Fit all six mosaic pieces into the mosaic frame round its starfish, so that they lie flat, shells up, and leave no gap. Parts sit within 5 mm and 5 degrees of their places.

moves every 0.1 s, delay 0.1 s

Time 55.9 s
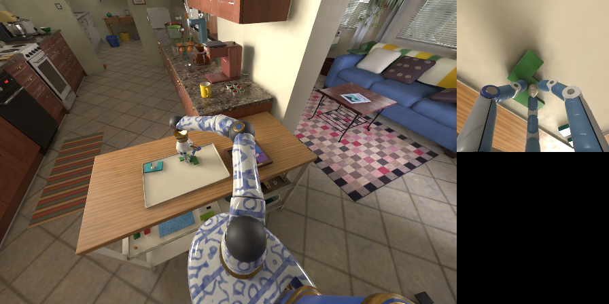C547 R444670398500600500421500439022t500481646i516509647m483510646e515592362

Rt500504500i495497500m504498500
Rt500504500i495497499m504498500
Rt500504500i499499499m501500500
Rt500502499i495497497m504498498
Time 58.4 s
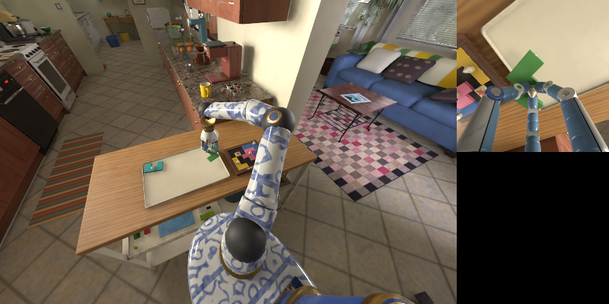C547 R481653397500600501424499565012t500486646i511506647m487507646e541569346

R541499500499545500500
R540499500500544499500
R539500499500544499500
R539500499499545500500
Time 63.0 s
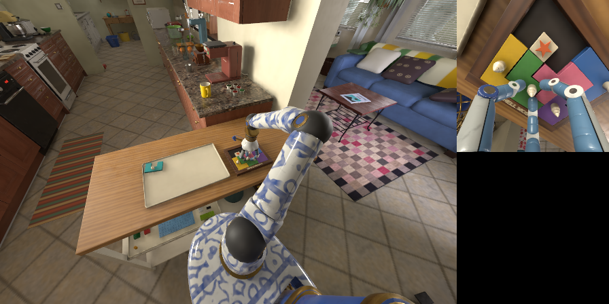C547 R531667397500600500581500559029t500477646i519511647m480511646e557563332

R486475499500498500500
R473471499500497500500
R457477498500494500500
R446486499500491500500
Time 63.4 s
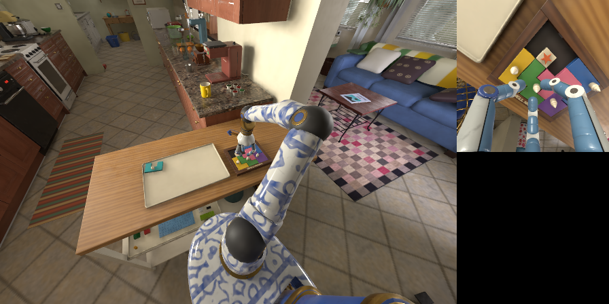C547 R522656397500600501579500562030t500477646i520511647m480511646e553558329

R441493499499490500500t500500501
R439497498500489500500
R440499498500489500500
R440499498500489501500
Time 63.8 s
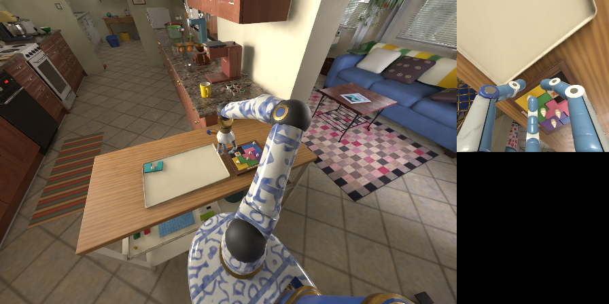C547 R496653396500600500568499573030t500477647i520511647m480511646e542557335

R440500498500489501500
R440500498500489500500
R439500498500489500500
R440500498501489501500
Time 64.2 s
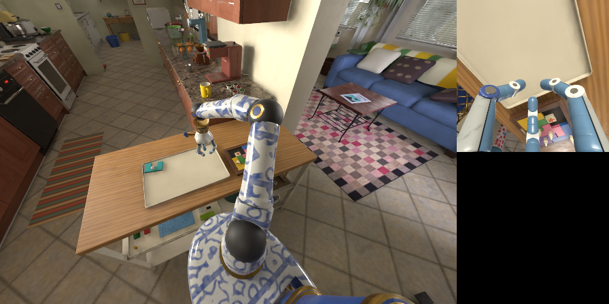C547 R469653395501600500554500584030t500477647i520511647m480511646e529562344

R440500498501489501500
R440500498500489501500
R443501499500490501500
R447502498501491501500
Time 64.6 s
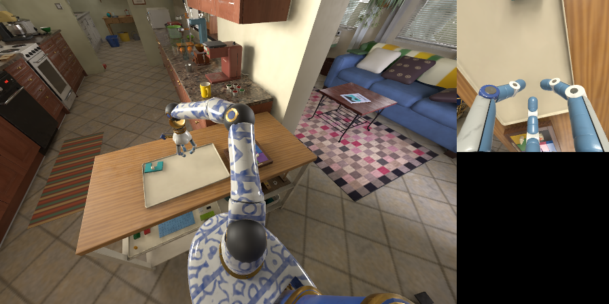C547 R442653394500600499540501592030t500477647i520511647m480511646e511569351

R455504498501493500500e466521506
R465505499501495500500e473521505
R476507500501497501500
R486508500
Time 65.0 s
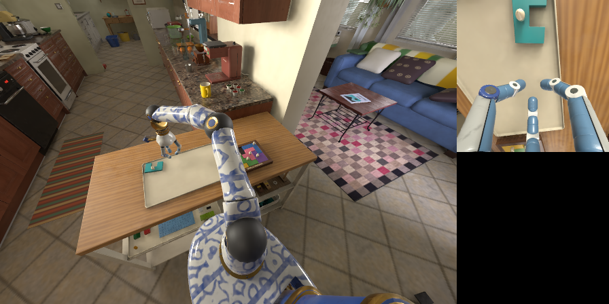C547 R424655393500600499531500595030t500477647i520511647m480511646e495579354

R494505500
hold
hold
hold
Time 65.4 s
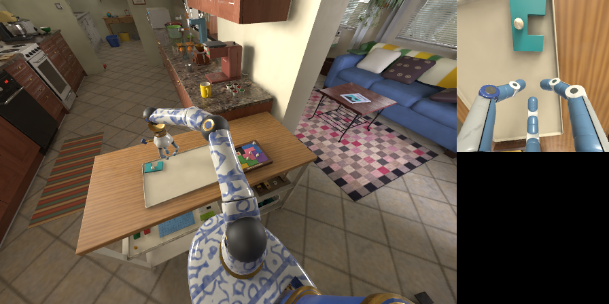C547 R421657393500600500530500595030t500477647i520512647m480511646e491582354

B500501500
B502509500
B506523500
B509537500
B510544500
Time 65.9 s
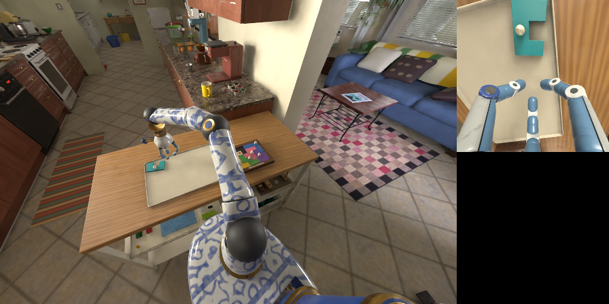C547 R421657393499600500530500595030t500477647i520512647m480511646e491581354

B510545500
B509539500
B506527500
B503513500
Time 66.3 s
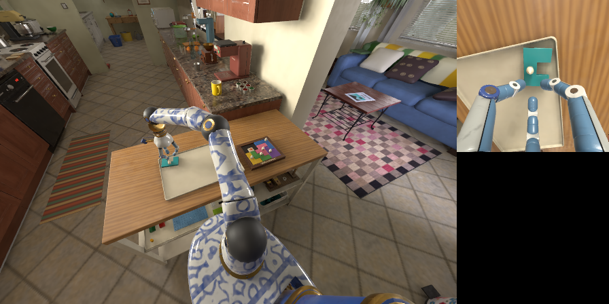C547 R422657393500600500530500595030t500477647i520512647m480511646e492581354

hold
hold
hold
hold
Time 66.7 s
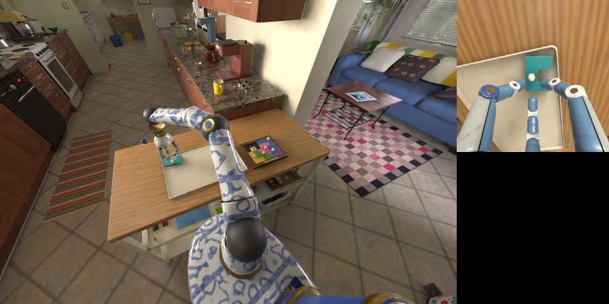C547 R421657393500600500530500595030t500477647i520512647m480511646e492581354

hold
R500507499500501500500
R500515499
R501519499500501500500
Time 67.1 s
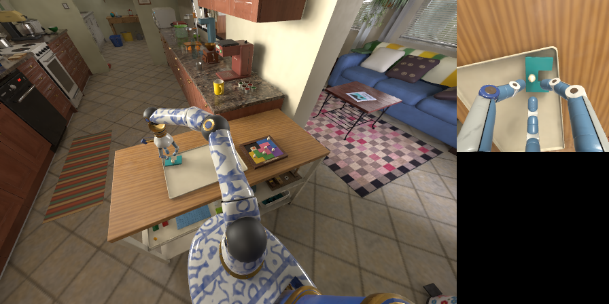C547 R421658393500600500531500595030t500477647i520512647m480511646e492582354

R501519499500501500500
R500517499500501500500
R500515500
R500510500
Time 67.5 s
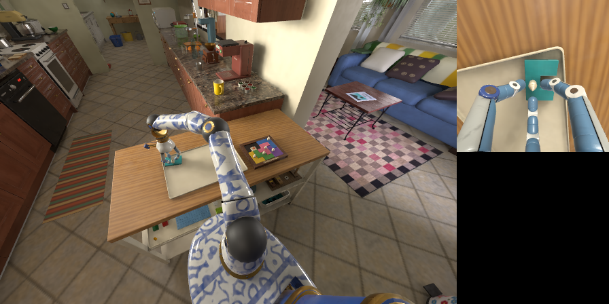C547 R421667393500600500532500595030t500477647i520512647m480511646e491585356

R500507500
hold
hold
hold
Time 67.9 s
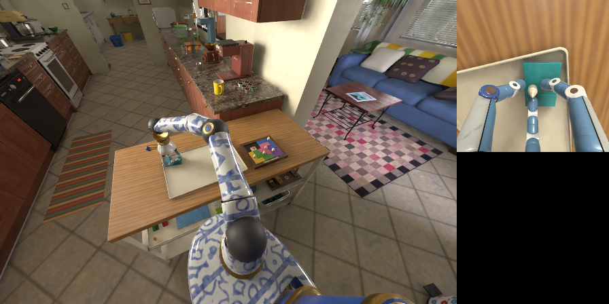C547 R421670393500600500532500595030t500477647i520512647m480511646e491587356

hold
Rt500504500i498499500m502499500
Rt500506500i496498500m504498500
hold
Rt500506500i496497500m504498500
Rt500506500i496497500m504498500
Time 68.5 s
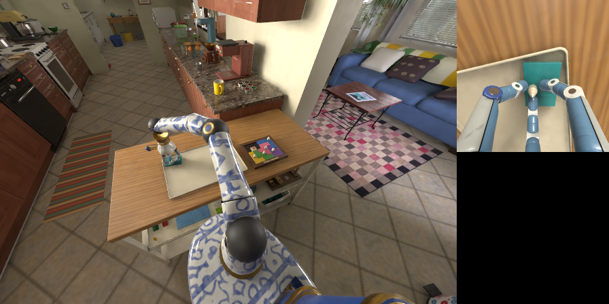C547 R421670393500600500532500595022t500482647i517510647m483510647e491587356

Rt500506500i496497500m504498500
Rt500506499i495498500m504497500
Rt500502499i499500499m501499499
Rt500504497i495497497m505497497
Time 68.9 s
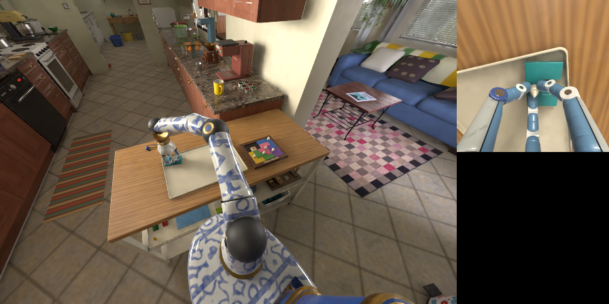C547 R421670393500600500532500595014t500488647i514508647m486508647e491587356

Rt500507496i491495494m510495494
Rt500509495i488493493m512493493
Rt500508496i489494494m511494494
hold
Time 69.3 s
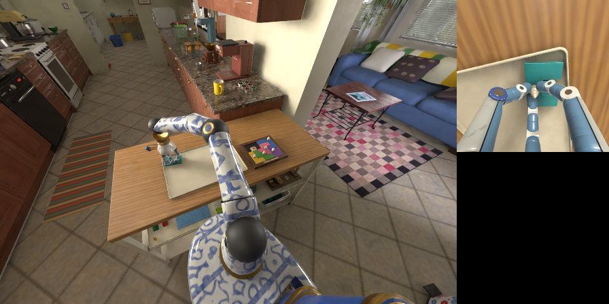C547 R421670393500600500532500595012t500489646i513507646m487508646e491587356

hold
R500491500
R501481500
R507471501500498500500
R516466504500493500500
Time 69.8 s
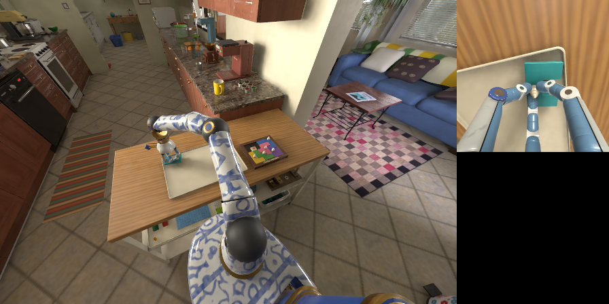C547 R422666393500600500532500595012t500489646i513507646m487508646e492585356

R532471509500480500500
R547480514500466500500
R553489516499459500500
R554495515499455500500
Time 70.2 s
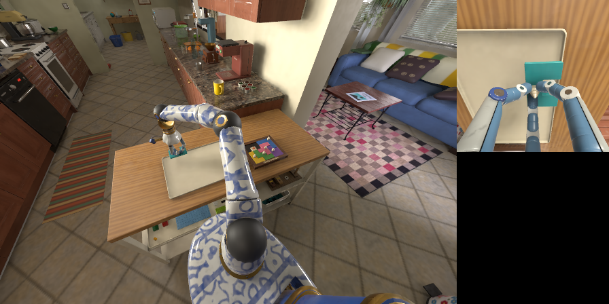C547 R435654396500600501503499600012t500489646i513507646m487508646e504578355

R553499515500453500500
R553500515500453499500
R554500515500453499500
R553500515500454500500
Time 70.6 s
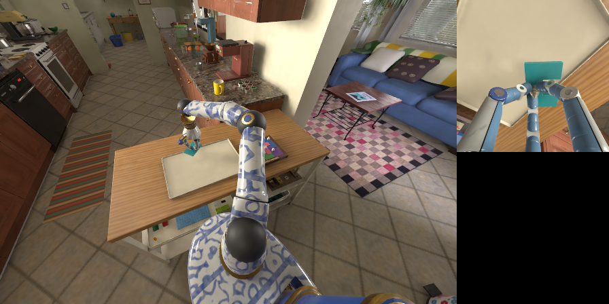C547 R459652403499600501437499578012t500489646i513507646m487508646e524579356

R553500516500454500500
R552500516500453499500
R552500515500453499500t500507497i489495495m512495495
R552500515500454500500
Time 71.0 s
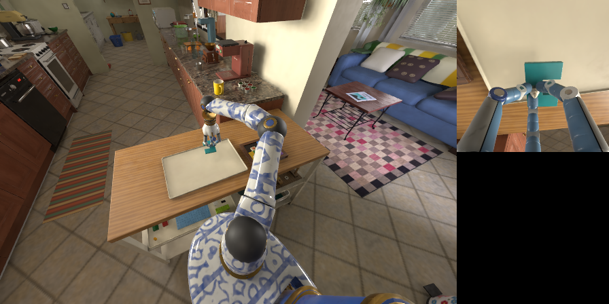C547 R483652410499600500401499517012t500489646i513507646m487508646e541583354

R553500515500454500500
R553500515501453499500
R553500515501453499500
R552500515500453500500e514503493
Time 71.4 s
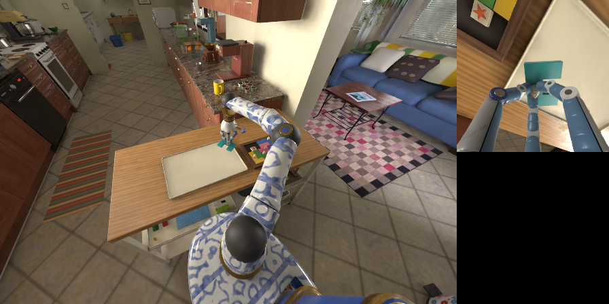C547 R506653417499600500414500448012t500489646i513507646m487508646e553588350

R550502515500455500500
R547502514501459499500
R541505512501468499500
R533507510501477500500i488495494m512494494
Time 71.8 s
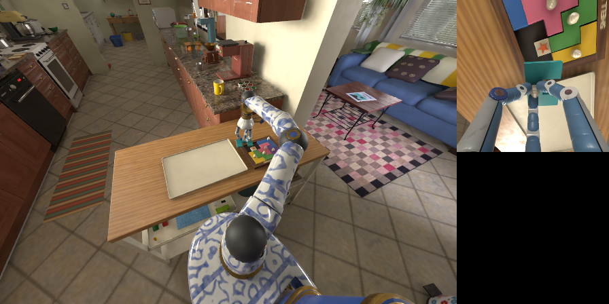C547 R529653424499600499466499406012t500490646i513507646m487508646e559592348

R521508506501487500500
R511508503e501501500
R505505502500499499500
hold
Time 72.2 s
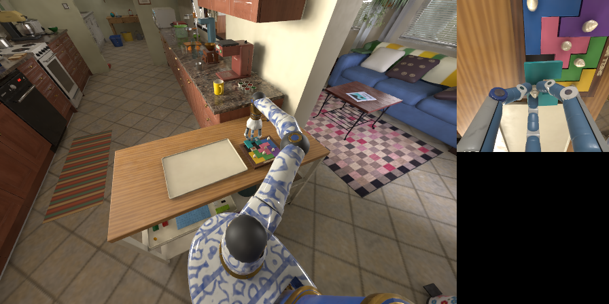C547 R539657427499600500487500401012t500490646i513507646m487508646e560595348

hold
hold
hold
hold
R500506500501501500500
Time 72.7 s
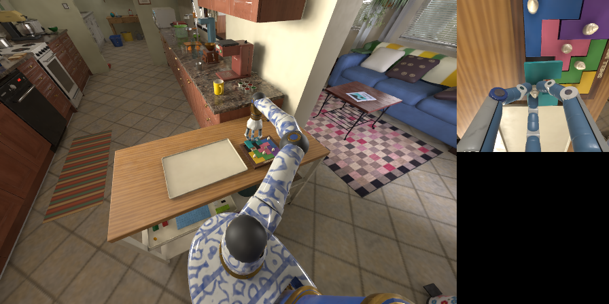C547 R540657427500600500488500401012t500490646i513507646m487508646e560594348

R500513500501502500500
R500514500500503500500
R500513500e499501501
R500508500500501500500e498497501
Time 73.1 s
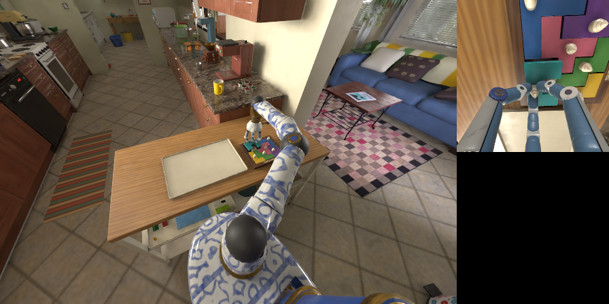C547 R540662427500600500485500401012t500490646i513507646m487508646e561596348

R500502500e498496501
R500500500e499497500
hold
hold
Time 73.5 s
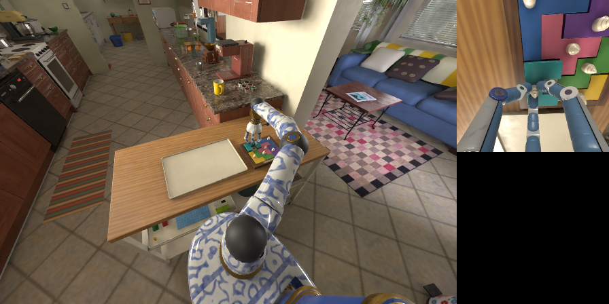C547 R540664427500600500484500401012t500490646i513507646m487508646e560595349

Rt500506497i487496494m512494493
hold
hold
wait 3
R499500500
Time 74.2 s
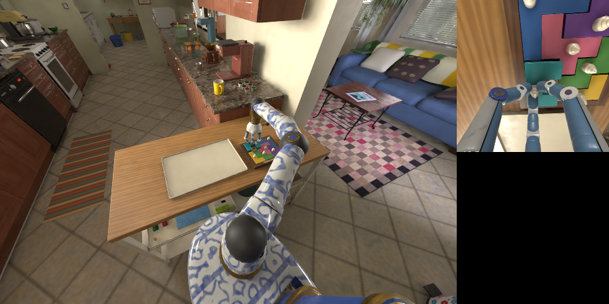C547 R540664427500600500484500401011t500489646i513508646m487508646e560595349

R499501500
R500502500
R500503500
R500504499
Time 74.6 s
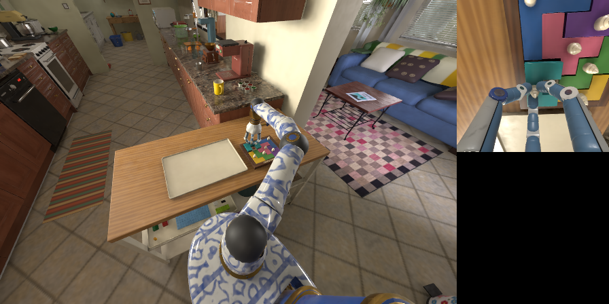C547 R540665427500600500484500401011t500489646i513508646m487508646e560595349

R500504499
R500504500
R500504500
R500504500
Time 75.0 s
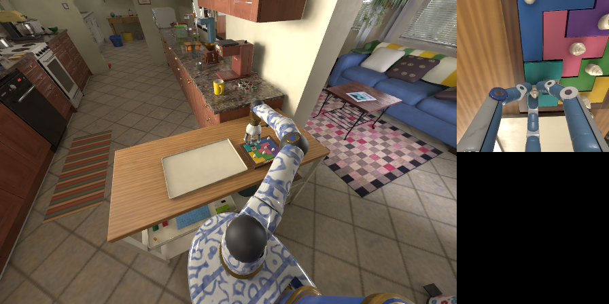C547 R539667427500600500484500401011t500489646i513508646m487508646e560596349

hold
hold
R500500500
hold
hold
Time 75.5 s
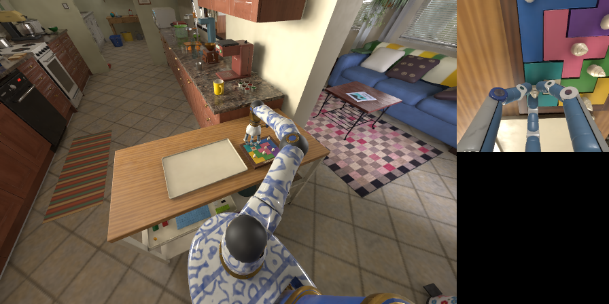C547 R539667427500600500484500401011t500489646i513508646m487508646e561597349

R500499500t500504498i490497495m510496495
Rt500501500i497499499m503499499
R500498500t500499500i501500500m499500500
Rt500499500i501501500m499501500
Rt500498500i501501500m499501500
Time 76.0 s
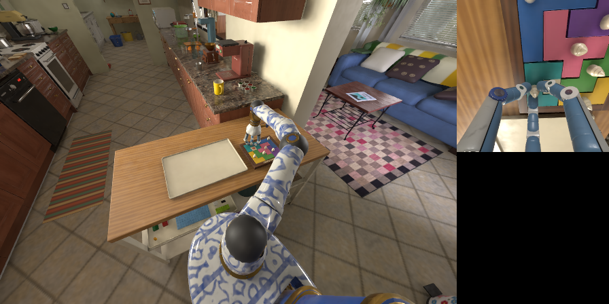C547 R540667427500600500484500401014t500488647i514508647m486509647e560597349

Rt500498500i502501500m498501500
Rt500493500i505503500m495503500
Rt500491500i506503500m494503500
Rt500492500i504502500m496502500
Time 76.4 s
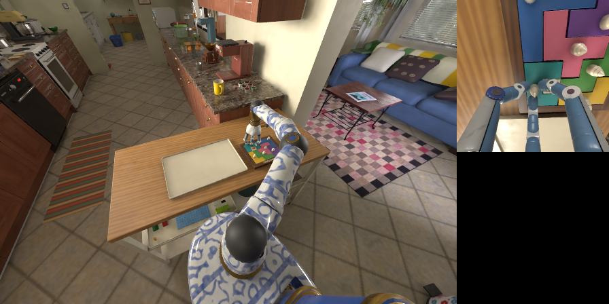C547 R540667427500600500484500401022t500484647i517510647m483511647e560596349

Ri501501500m499500500
R500495499t500495500i502502500m498501500
R500487499t500491500i507504500m493504500
R500477498t500486500i512507500m488507500
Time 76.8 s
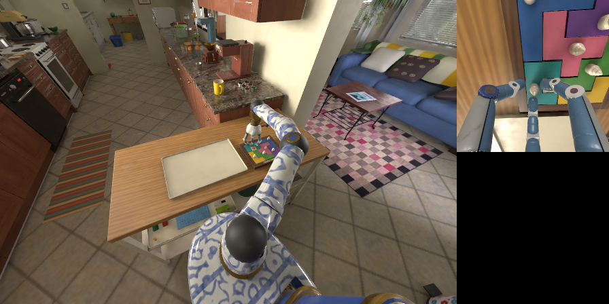C547 R540665427500600500484500401032t500476647i520512647m480512647e561596349

R499466496t500488500i511506500m489506500
R498460491
R497458484
R497464479
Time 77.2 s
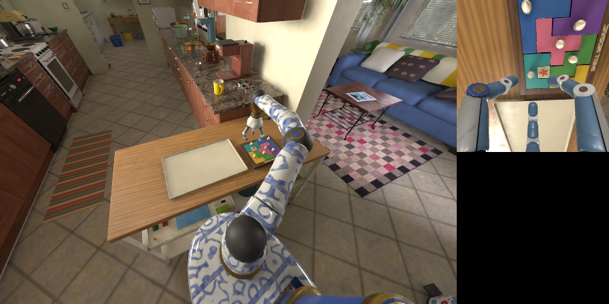C547 R539650424500600501484501401057t500463647i532518647m468518647e561589346

R496474476
R496485478
R497492482
R498497488
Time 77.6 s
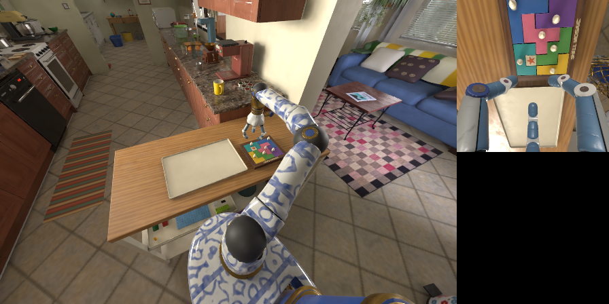C547 R537640414500600501484501401059t500463647i532519647m468519647e565580338

R499499495
hold
hold
hold
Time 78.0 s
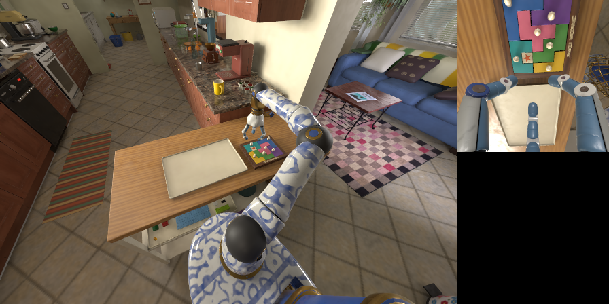C547 R537640412500600501484501401059t500463647i532519647m468519647e566578336

hold
hold
hold
hold
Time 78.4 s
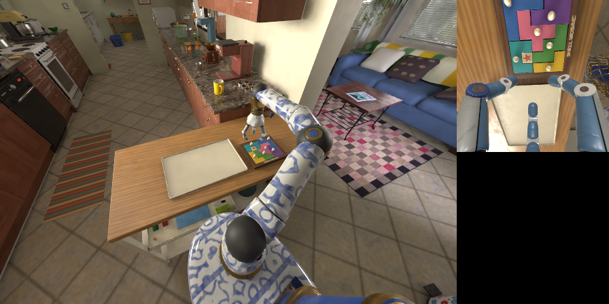C547 R537640412500600500484500401059t500463647i532519647m468519647e566578336

hold
hold
hold
hold
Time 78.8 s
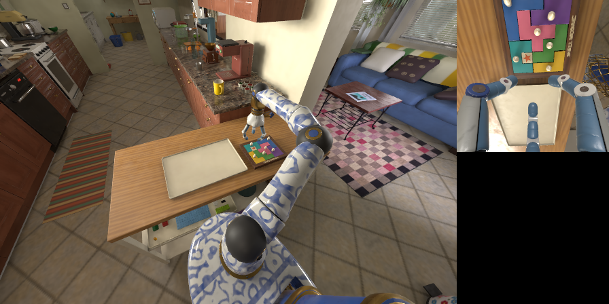C547 R537640412500600500484500401059t500463647i532519647m468519647e566578336

done
